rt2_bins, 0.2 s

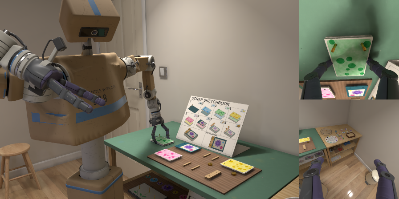R 318 -411 482, 80 28 -53, 40 -91 14, 126, tips 0 -74 146, 0 74 147. L 88 600 17, 27 -15 -95, 48 87 0, 85, tips 0 52 146, 0 -49 147. Base. Camera 638 -857 597, -39 90 -20, 92 39 -3

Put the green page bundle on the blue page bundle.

0 128 128 128 128 128 128 0 128 128 128 128 128 128 128 128 128 128 128 128 86 128 136 128 128 116 129 128 128 128
